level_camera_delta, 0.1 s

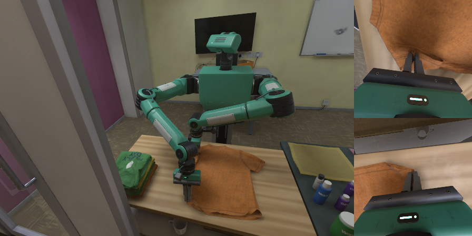R 0 641 460, -3 94 -34, -98 3 19, 4. L 67 636 743, -1 100 0, -20 0 -98, 7. Base. Camera 1458, -3 48 88, 100 7 0

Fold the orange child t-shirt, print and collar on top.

R501503500500500500502 L499500498500500500499 B500500500
